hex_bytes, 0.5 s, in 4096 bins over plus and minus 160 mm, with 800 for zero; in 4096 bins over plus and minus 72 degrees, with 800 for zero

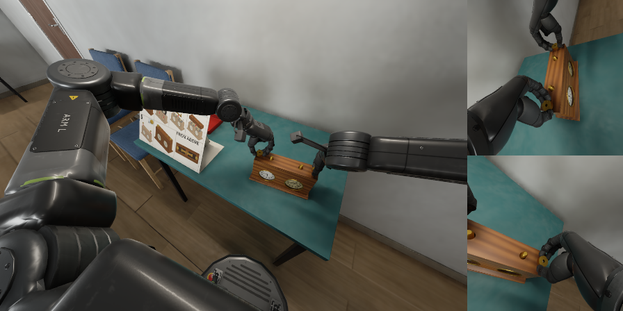R 263 428 299, 0 100 0, 56 0 83, 17, tips 16 30 124, 24 62 125, 5 62 125, -10 40 61, -21 40 55. L 83 428 378, 0 100 0, -99 0 -13, 18, tips 15 -31 124, 24 -63 125, 7 -64 125, -10 -40 61, -21 -40 55. Base. Camera 1349, -2 76 65, 100 3 0

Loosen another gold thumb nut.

7F98007FC80D7FC3FDFA97FE82A7EE7F97F47FC7FA7EF7FD8018057D780080E7DC7FC8038078007FF3FBFA780F7D37F180481E8017F680E7FA8037F57CD7F47F27D5800800800
